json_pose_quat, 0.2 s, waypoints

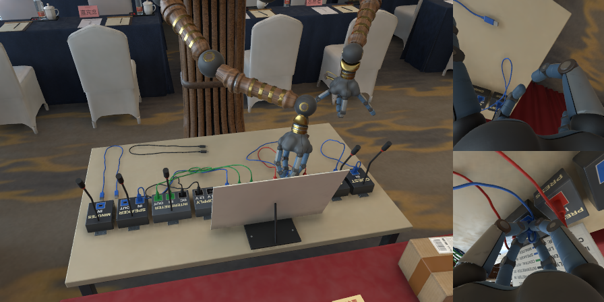R 799 156 74, 27 -24 -93, 96 3 27, 6, tips 0 -13 178, 15 1 179, 0 13 178, -14 0 178. L 529 485 162, 0 0 -100, -94 34 0, 24, tips 0 22 163, 146 0 157, 0 -22 163, -146 0 158. Base. Camera 1774 -275 965, -79 15 -60, 19 98 0
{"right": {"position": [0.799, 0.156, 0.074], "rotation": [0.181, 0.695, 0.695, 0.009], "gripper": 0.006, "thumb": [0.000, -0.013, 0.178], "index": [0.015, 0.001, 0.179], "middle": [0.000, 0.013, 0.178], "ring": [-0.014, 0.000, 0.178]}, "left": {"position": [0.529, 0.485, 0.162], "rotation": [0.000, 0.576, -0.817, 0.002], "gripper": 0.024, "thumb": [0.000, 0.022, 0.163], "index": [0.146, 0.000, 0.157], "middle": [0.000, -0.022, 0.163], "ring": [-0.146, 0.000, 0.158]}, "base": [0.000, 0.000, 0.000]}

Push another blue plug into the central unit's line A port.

{"right": {"position": [0.800, 0.154, 0.060], "rotation": [0.182, 0.697, 0.694, 0.007], "gripper": 0.000, "thumb": [0.000, 0.016, 0.158], "index": [-0.026, 0.000, 0.147], "middle": [0.000, -0.028, 0.145], "ring": [0.026, 0.000, 0.146]}, "left": {"rotation": [0.001, 0.576, -0.817, 0.002], "gripper": 0.025, "thumb": [0.000, 0.023, 0.163], "index": [0.145, 0.000, 0.158], "ring": [-0.146, 0.000, 0.157]}}
